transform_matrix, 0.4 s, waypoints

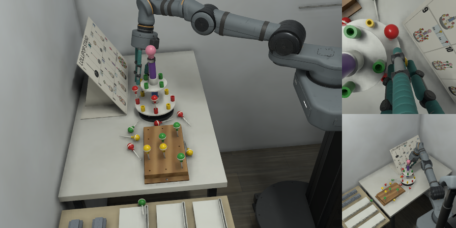R 736 -171 124, 16 31 -94, 94 24 24, 25. Base. Camera 522 1007 906, 6 -77 -63, -100 -4 -4
matrix: -0.297 0.941 0.163 0.736 0.922 0.237 0.307 -0.171 0.250 0.241 -0.938 0.124; gripper: 0.025
base: 0.000 0.000 0.000

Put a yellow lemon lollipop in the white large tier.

matrix: -0.303 0.938 0.167 0.736 0.918 0.241 0.314 -0.171 0.255 0.248 -0.935 0.124; gripper: 0.016
